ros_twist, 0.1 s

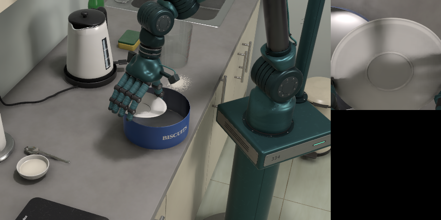R 53 -489 137, 9 -20 -97, 37 -90 22, 126, tips 0 -79 143, 35 79 143, 12 87 140, -12 87 140, -35 78 144. Camera 1109 -950 1005, -71 36 -61, 43 90 3

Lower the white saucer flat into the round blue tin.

twist: {linear: {x: -0.081, y: 0.139, z: 0.000}, angular: {x: -0.21, y: -0.07, z: 0.01}}
gripper: {position: 0.126}
thumb: {thumb_x: 0.000, thumb_y: 0.000, thumb_z: 0.000}
index: {index_x: 0.000, index_y: 0.000, index_z: 0.000}
middle: {middle_x: 0.000, middle_y: 0.000, middle_z: 0.000}
ring: {ring_x: 0.000, ring_y: 0.000, ring_z: 0.000}
little: {little_x: 0.000, little_y: 0.000, little_z: 0.000}
